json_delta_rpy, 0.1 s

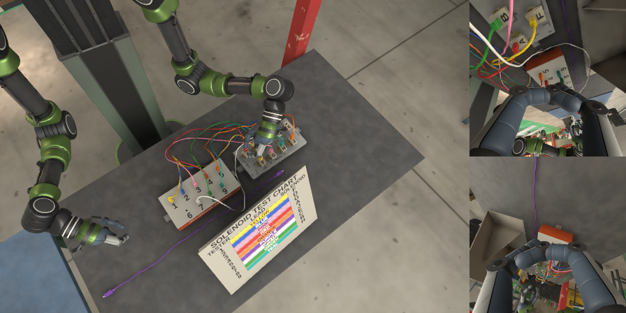R 529 -165 1008, 15 47 -87, -87 -37 -34, 1, tips 0 -20 145, 12 -21 98, -12 18 146. L 467 324 1018, 4 -47 -88, 92 -32 21, 0, tips 0 19 146, 12 22 98, -12 -18 147. Base. Camera 806 76 1979, -33 18 -93, 46 89 1

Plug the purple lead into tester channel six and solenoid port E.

{"right": {"position": {"x": 1.8, "y": -1.7, "z": -0.8}, "rotation": {"roll": -1.0, "pitch": 0.1, "yaw": 0.0}}, "left": {"position": {"x": 1.8, "y": 0.8, "z": -0.7}, "rotation": {"roll": 0.7, "pitch": 0.3, "yaw": 0.0}}}
